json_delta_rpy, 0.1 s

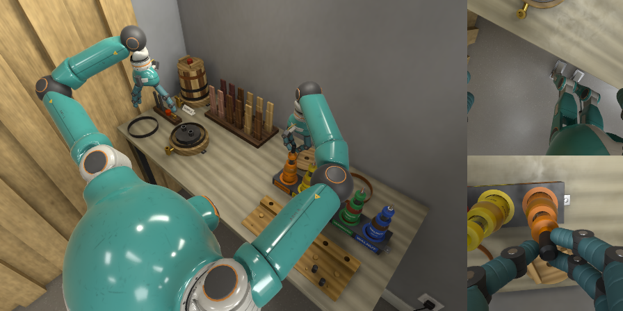R 576 -25 1038, 1 7 -100, 0 100 7, 7, tips 0 -13 145, 12 13 146, -12 10 146. L 306 399 1172, 0 0 -100, 42 -91 0, 126, tips 0 75 145, 12 -74 147, -12 -74 147. Base. Camera -46 -370 1726, 47 51 -72, 70 -72 -5

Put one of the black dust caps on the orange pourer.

{"right": {"grip": 0.12, "thumb": {"thumb_x": 0.0, "thumb_y": -1.8, "thumb_z": 0.1}, "index": {"index_x": 0.0, "index_y": 1.5, "index_z": 0.1}, "middle": {"middle_x": 0.0, "middle_y": 1.5, "middle_z": 0.1}}}
